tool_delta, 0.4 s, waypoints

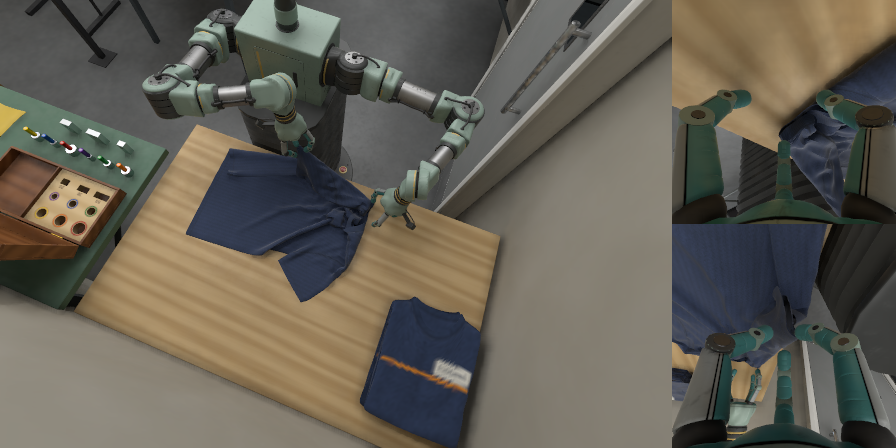R -85 858 552, 16 99 -6, 59 -4 81, 30, tips 0 -23 147, 20 11 147, -20 12 146. L 197 978 380, -25 97 2, -50 -10 -86, 83, tips 0 49 147, 43 -25 147, -43 -25 147. Base. Camera 1822, 4 94 33, 100 -4 0

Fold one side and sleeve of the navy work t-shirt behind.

R500500500500500500501i499500500m500500500 L499501490500500500503t500501500i502499499m499499500 B500500500
